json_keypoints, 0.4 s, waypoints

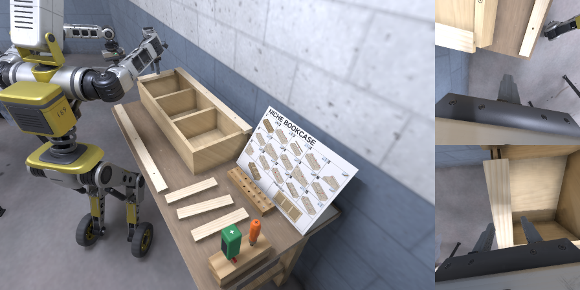R 594 -151 188, -1 0 -100, -63 -78 1, 56. L 507 30 207, 0 0 -100, -68 73 0, 0. Base. Camera -676 -770 810, 74 14 -66, 19 -98 1
{"right": {"points": [595.3, -151.2, 308.2, 617.9, -121.9, 188.0, 570.5, -180.7, 188.5]}, "left": {"points": [507.5, 30.5, 326.7, 500.3, 37.5, 206.7, 513.9, 22.9, 206.7]}, "base": [0.0, 0.0, 0.000]}

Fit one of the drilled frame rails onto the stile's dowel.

{"right": {"points": [548.2, -159.9, 312.5, 554.3, -122.4, 192.5, 540.7, -196.7, 192.4]}, "left": {"points": [506.0, 22.8, 323.6, 498.8, 29.9, 203.6, 512.4, 15.2, 203.6]}, "base": [0.0, 0.1, 0.000]}
